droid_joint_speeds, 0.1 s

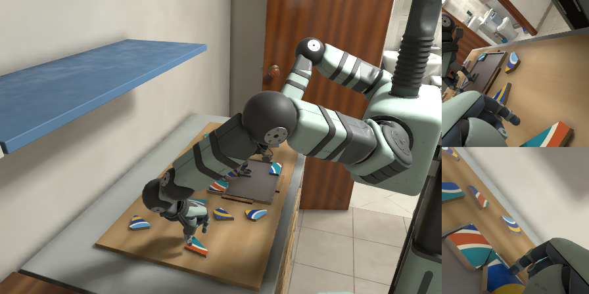R joints 118 -6 51 108 47 35 9, 495 60 53, 20 10 -97, 95 22 22, 19, tips 13 18 104, 14 60 105, 6 38 52, -8 36 46. L joints 133 43 -8 85 -12 -63 -123, 433 380 53, 0 -1 -100, 14 99 -1, 27, tips 13 -12 104, 13 -67 105, 5 -36 62, -8 -34 56. Torso joints 721. Base. Camera 67 920 639, 43 -78 -46, -88 -48 0

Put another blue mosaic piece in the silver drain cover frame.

[0.00, -0.01, 0.00, -0.01, 0.01, -0.01, 0.00, 0.96, 0.000, 0.000, 0.000, 0.000, 0.000, 0.000, 0.000, 0.000, 0.000, 0.000, 0.000, 0.000, -0.14, 0.06, 0.00, -0.17, -0.09, -0.13, -0.13, 0.66, 0.000, 0.000, 0.000, 0.000, 0.000, 0.000, 0.000, 0.000, 0.000, 0.000, 0.000, 0.000, 0.000, 0.000, 0.000, 0.00]
